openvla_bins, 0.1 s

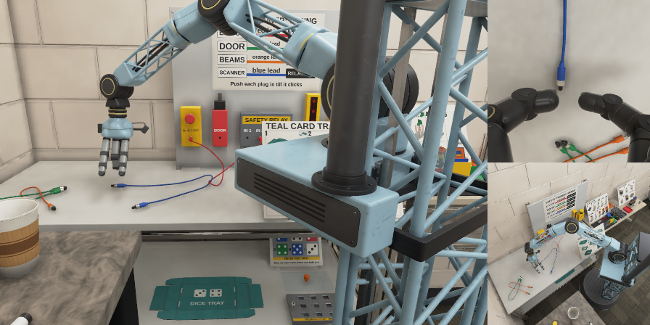R -438 18 1235, -5 98 20, 17 21 -96, 22, tips 0 -24 158, 30 125 157, 0 21 160, -30 125 157. Camera 474, 1 -95 -30

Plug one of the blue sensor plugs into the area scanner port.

132 138 133 126 130 128 36 128 128 128 128 128 128 128 128 128 128 128 128
